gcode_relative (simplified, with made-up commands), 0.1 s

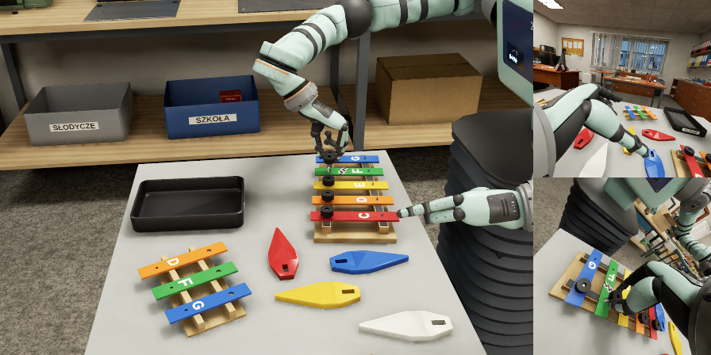R 481 25 872, 0 0 -100, -90 44 0, 8, tips 13 24 105, 13 53 106, 5 37 53. L 417 358 964, 58 -65 -49, -81 -51 -29, 60, tips 13 11 103, 13 -88 104, 5 -36 66. Camera 669 954 1395, -6 -85 -52, -100 9 -4

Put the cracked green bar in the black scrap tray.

T1 G91 G1 X1.3 Y-0.2 Z3.7 A0.6 B-0.3 C-0.5 S0.0
T2 G91 G1 X0.0 Y0.0 Z0.0 A0.0 B0.0 C0.0 S54.0
T2 M100 (thumb) 0.1 -4.7 0.9
T2 M100 (index) 0.1 4.7 0.6
